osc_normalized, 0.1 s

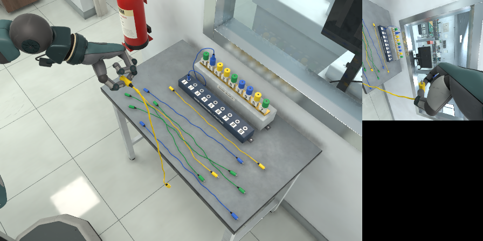R 548 -299 1534, 11 -61 -78, 99 16 1, 3, tips 18 34 106, 18 59 108, 7 45 63. Base. Camera 303 -765 2125, 37 43 -82, 74 -67 -1

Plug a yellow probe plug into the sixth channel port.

[0.000, 0.000, 0.000, 0.000, 0.000, 0.000, 1.00, 0.000, 0.000, 0.000, 0.000, 0.000, 0.000, 0.000, 0.000, 0.000, 0.000, 0.000, 0.000]
